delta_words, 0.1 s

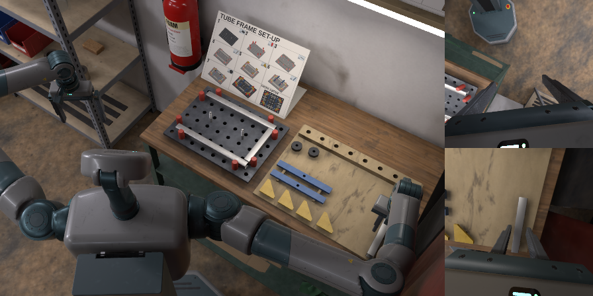R 503 1448 646, 0 100 0, 83 0 -55, 41. L -512 1272 1006, 0 100 0, -100 0 -2, 128. Base. Camera 1510, -2 82 56, 100 2 0

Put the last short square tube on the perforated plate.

R right 1 away 3 L right 0 tipaway 0 B500500500
